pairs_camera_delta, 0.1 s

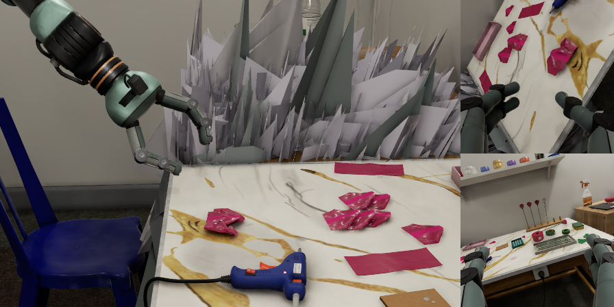R -374 57 526, 99 9 -10, -13 51 -85, 126, tips 0 -75 146, 12 74 147, -12 74 147. L -64 -5 1160, 72 69 4, -66 71 -24, 48, tips 0 33 145, 12 -32 147, -12 -32 147. Camera 1283, -2 -94 -35

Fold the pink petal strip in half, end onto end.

done
